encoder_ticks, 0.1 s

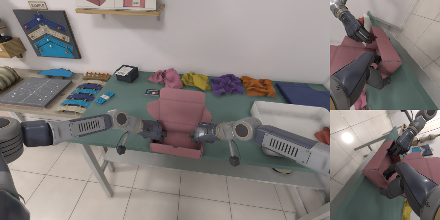R joints 40 79 -106 82 98 -30 -64, 568 -84 852, 47 -1 -88, 2 100 0, 31, tips 15 24 124, 23 70 126, 6 70 125, -10 40 66, -22 39 60. L joints 43 79 -111 77 118 -27 -90, 579 123 825, 50 -2 -87, 2 100 -1, 28, tips 15 -26 123, 23 -69 125, 5 -69 125, -11 -42 59, -22 -39 56. Torso joints 553. Base. Head 8 42. Camera 110 11 1422, 74 10 -67, 14 -99 0
2500,2952,847,2984,3159,1707,1318,31,15,24,124,23,70,126,6,70,125,-10,40,66,-22,39,60,2534,2946,786,2919,3393,1740,1027,28,15,-26,123,23,-69,125,5,-69,125,-11,-42,59,-22,-39,56,553,0,0,2048,2139,2525

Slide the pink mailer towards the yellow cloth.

2497,2949,851,2976,3166,1702,1310,31,15,24,124,24,70,126,6,70,125,-10,40,67,-21,39,59,2519,2920,783,2881,3398,1721,1007,31,15,-24,124,24,-69,125,6,-70,125,-10,-44,78,-21,-39,59,552,0,0,2048,2139,2525
